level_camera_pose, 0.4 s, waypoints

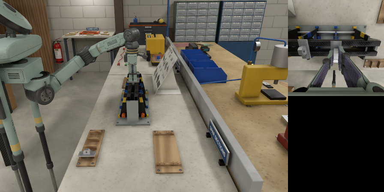R -68 433 1214, 0 100 -1, 0 -1 -100, 11. Base. Camera 643, 0 41 91, 100 1 0
R483608554500600499500499400011 B500500500

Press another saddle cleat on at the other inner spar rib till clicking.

R483611553500600500500500400000
